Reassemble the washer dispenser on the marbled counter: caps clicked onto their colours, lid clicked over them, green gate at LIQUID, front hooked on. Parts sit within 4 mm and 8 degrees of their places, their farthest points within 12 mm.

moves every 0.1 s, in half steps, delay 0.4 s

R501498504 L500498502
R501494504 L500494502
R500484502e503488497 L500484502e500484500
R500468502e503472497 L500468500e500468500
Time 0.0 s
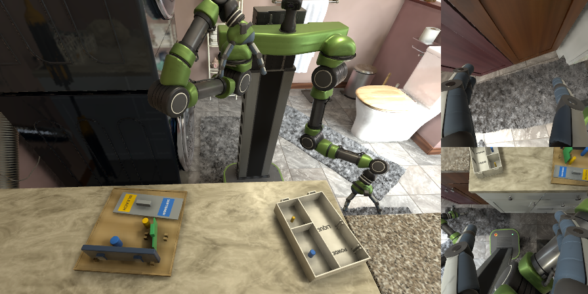C545 R519582423507586450401500487126t500425646i512574647m488574647e459593400 L678746386508579439410532529126t500575645i512426647m488426647e631708477

R500452502e503456497 L500452500e502454500
R501440504e504444499 L500440502e502450498
R501438504e504442499 L500438502e502450498
R501444504e504446499 L500442502e502450498
R500450502e503452497 L500450502e502450500
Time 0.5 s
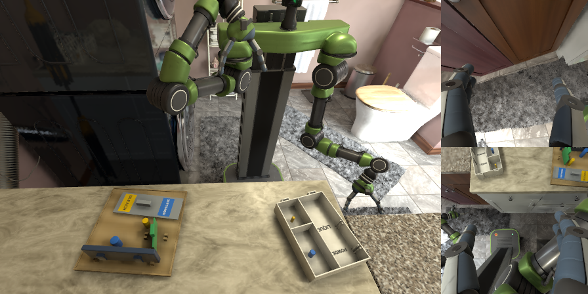C545 R519578423507586450401501487126t500425646i512574647m488574647e459591400 L678742386508579439410532529126t500575645i512426647m488426647e631706477

R500452502e503454497 L500452502e500450500
R500452502e502454498 L500452502e500450500
R501452504e502452498 L500452502e500450500
R501448504e502450498 L500448502e502450500
R501448504e503452497 L500450502e500450500
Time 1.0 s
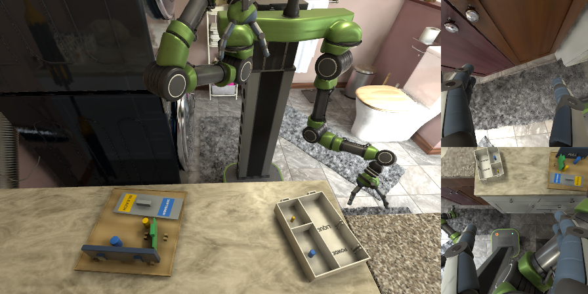C545 R519566423507586450401500487126t500425646i512574647m488574647e460579400 L678730386508579439410532529126t500575645i512426647m488426647e632695477

R501454504e503456495 L500456500e500450500
R500468502e501468496 L500468500e500456500
hold
L500494502
hold
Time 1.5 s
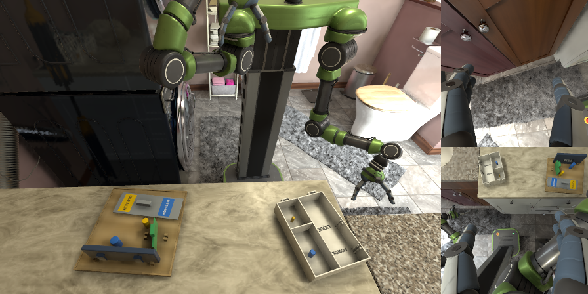C545 R519555423507586450401501487126t500425646i512574647m488574647e459567400 L679719386509579439410532529126t500575645i512426647m488426647e631684477

hold
hold
R498498502505500495500t500501500i500499500m500499500
R496500501510498492500t500510500i500490500m500490500
R493502495517498484500t500512500i500488500m500488500
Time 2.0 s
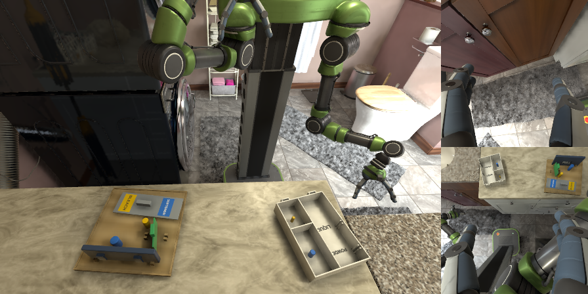C545 R519552423507586450401501487126t500425646i512574647m488574647e459564400 L678716386508579439410532529126t500575645i512426647m488426647e631678477

R490504492522496481500t500511499i500489499m500489499
R489504488529496475500t500510499i500490499m500490499
R489506488533494472500t500511500i500489500m500489500
R489506488535494470500t500512500i500488500m500488500
R487506488535494470500t500512500i500488500m500488500
R487506488535496470500t500512500i500488500m500488500
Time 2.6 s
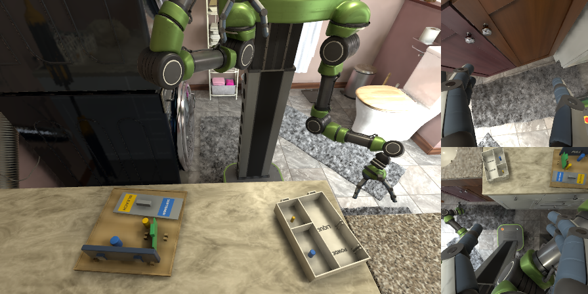C545 R518553422515590458401510486107t500437646i512561647m488561647e458570399 L679716386508579439410532529126t500575645i512426647m488426647e631678477

R487506488535494470500t500512500i500488500m500488500
R489508486535494470500t500512500i500488500m500488500
R488508484535494470500t500512500i500488500m500488500
R486510484534494468500t500512500i500488500m500488500
R487510486532492469500t500509498i500493499m500493499
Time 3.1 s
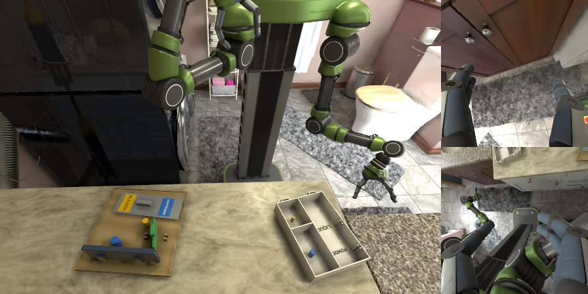C545 R516554419536592484407535488073t500454645i512544647m488544647e457587399 L678716386508579439410532529126t500575645i512426647m488426647e631678477

R487510486532492469500t500502500i500498500m500498500
R487510486532492469500t500507499i500495499m500495499
R488510484532492469500t500516495i500487497m500487497
R489512486532492469500t500504500i500497500m500497500
R488512484532492469500t500494502i500503501m500503501
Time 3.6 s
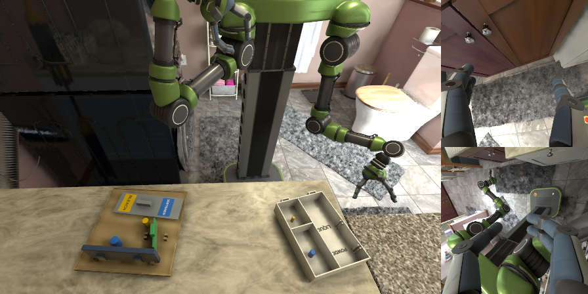C545 R514556416555583507417556495041t500471646i512528647m488528647e459606400 L678716386508579439410532529126t500575645i512426647m488426647e631678477

R486514484532492469500
R486514484532492469500
R486514484532492469500
R486514484532492467500
R486514484532490467500
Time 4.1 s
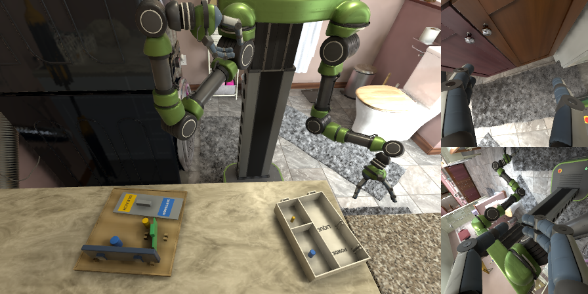C545 R511558412573560532435575508026t500479644i512522646m488522646e464623404 L678716386508579439410532529126t500575645i512426647m488426647e631678477

R486514483532490467500
R486516483532490469500
R486516483532490469500
R486516483530490467500
R486516483530490467500
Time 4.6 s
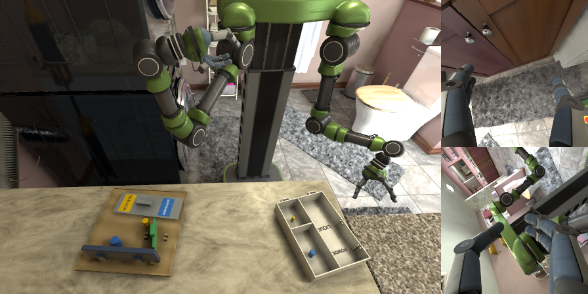C545 R508561409582530548454585525034t500473646i512525646m488525646e471640411 L678716386508579439410532529126t500575645i512426647m488426647e631678477

R486518481532490467500
R486518481532488469500
R486518481532488469500
R486518481530488469500
R486520481530488467500
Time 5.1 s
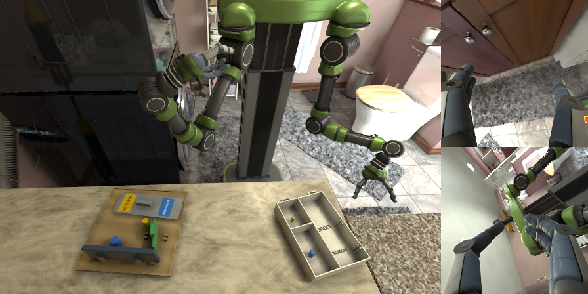C545 R504564404581496558473586543035t500473646i512525646m488525646e480653419 L678716386508579439410532529126t500575645i512426647m488426647e631678477

R484520481530488467500
R483520479532488467500
R483520479532488467500
R483520477530488467500
R483522477530486467500
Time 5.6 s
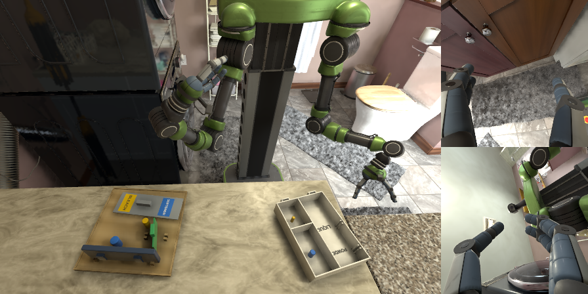C545 R501567399571463560489578562035t500473646i512525646m488525646e490664429 L678716386508579439410532529126t500575645i512426647m488426647e631678477

R481522478530486469500
R480524476530486469500
R480522476530486467500
R480524474530486467500
R480524474530486467500
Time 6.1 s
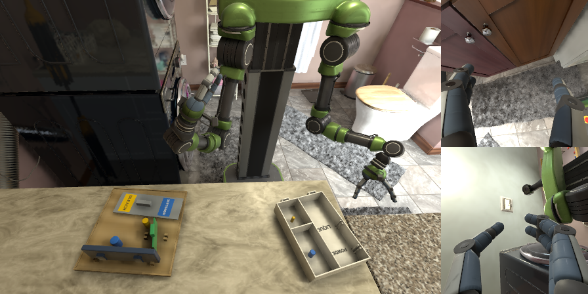C545 R496571394552433553500562578035t500473646i512525646m488525646e499671440 L679716386508579439410532529126t500575645i512426647m488426647e631678477

R478524474530484467500
R476524472530484467500
R476526472530484467500
R478526472528486469500
R484518481520490477500
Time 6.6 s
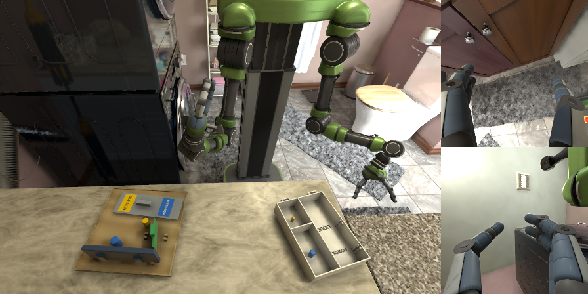C545 R491576387527412539503542591035t500473646i512525646m488525646e506675450 L679716386508579439410532529126t500575645i512426647m488426647e631678477

hold
hold
hold
hold
hold
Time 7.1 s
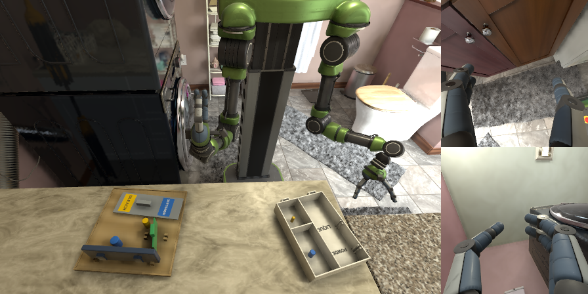C545 R486581381503403522500522598035t500473646i512525646m488525646e511677459 L679716386508579439410532529126t500575645i512426647m488426647e631678477

R501498504
R499496506
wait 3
R492510490510494490500
R481520479520490477500
R475526471526486468500
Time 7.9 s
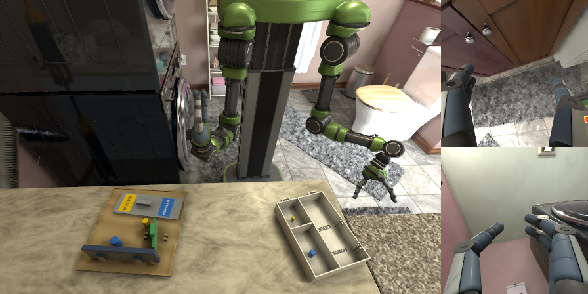C545 R485581380500402520500520598035t500473646i512525646m488525646e511677460 L679716386508579439410532529126t500575645i512426647m488426647e631678477

R472528467527484466500
R472528465527484466500
R470532464527484466500
R470532464527484466500
R468532464527484466500
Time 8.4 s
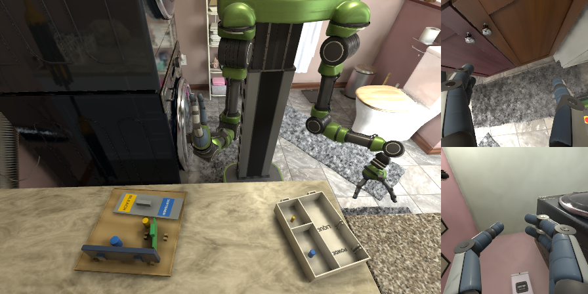C545 R483584377492401512497513599035t500473646i512525646m488525646e512678463 L679716386508579439410532529126t500575645i512426647m488426647e631678477

R467532462527484464500
R465532462527486464500
R465534460527486464500
R465534458527486464500
R464534457525484464500
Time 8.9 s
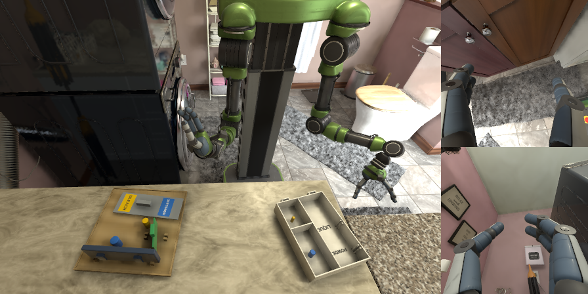C545 R476591368466407489486494599035t500473646i512525646m488525646e514678468 L679716386508579439410532529126t500575645i512426647m488426647e631678477

R462536457525486464500
R462538455527486464500
R460538455527486464500
R459538453527486464500
R459540453527488464500
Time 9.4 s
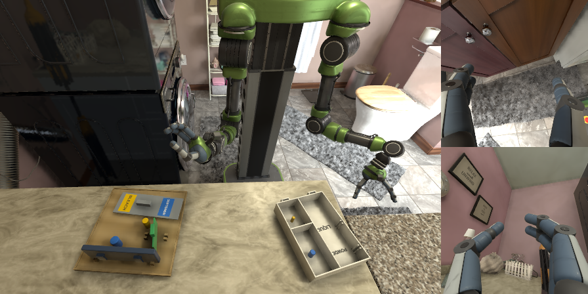C545 R467599357443426464470479593035t500473646i512525646m488525646e514678467 L679716386508579439410532529126t500575645i512426647m488426647e631678477

R459540453529488463500
R459540453529488465500
R457540454529488465500
R459540452529488465500
R457540452529488465500
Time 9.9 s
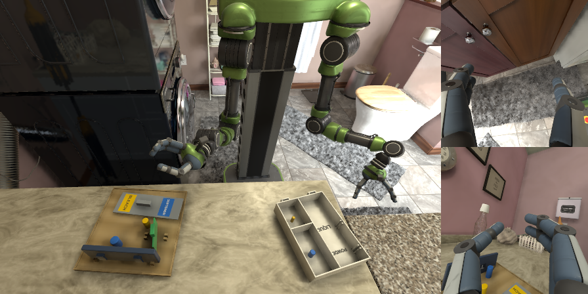C545 R458609346431453445453471584035t500473646i512525646m488525646e511678460 L679716386508579439410532529126t500575645i512426647m488426647e631678477

R459540452532488467500
R460540455532488469500
R460538455532488469500
R460538457534486468500
R463534459535486470500
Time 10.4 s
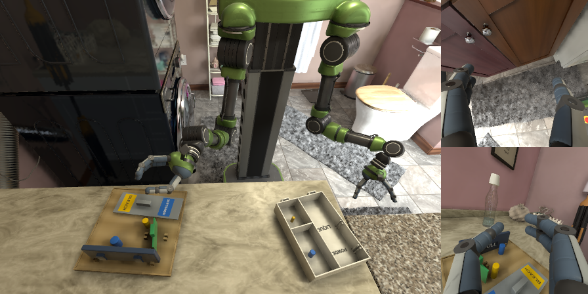C545 R449619334428486432438468572035t500473646i512525646m488525646e505675448 L679716386508579439410532529126t500575645i512426647m488426647e631678477

R465534460535488470500
R465532460535488470500
R467532462537488472500
R468528464537488472500
R472526467537488472500
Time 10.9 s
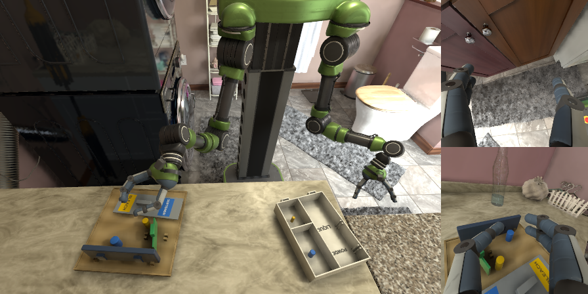C545 R441629324436520426424468556035t500473646i512525646m488525646e494667434 L679716386508579439410532529126t500575645i512426647m488426647e631678477

R473522471535490474500
R479518478532490477500
R484514483526492480500
R489508488517494486500
R492504493510498492500
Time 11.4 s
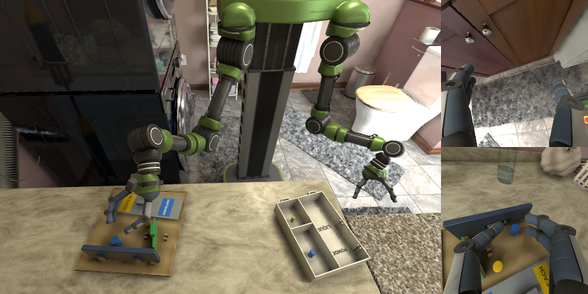C545 R434637315451553431413472541035t500473646i512525646m488525646e482655419 L678716386508579439410532529126t500575645i512426647m488426647e631678477

R498502498505498497500
hold
hold
hold
hold
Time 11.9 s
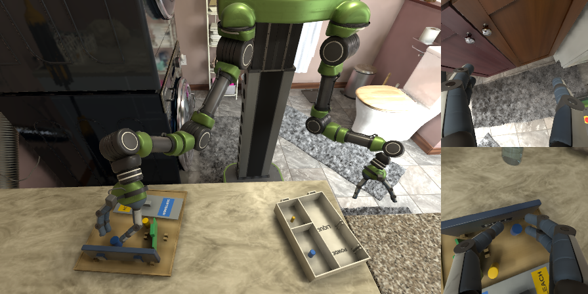C545 R430641311462570440408477531035t500473646i512525646m488525646e475643411 L678716386508579439410532529126t500575645i512426647m488426647e631678477

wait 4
R502496500
hold
hold
hold
R496504501
R490512500500502500500
R488522501
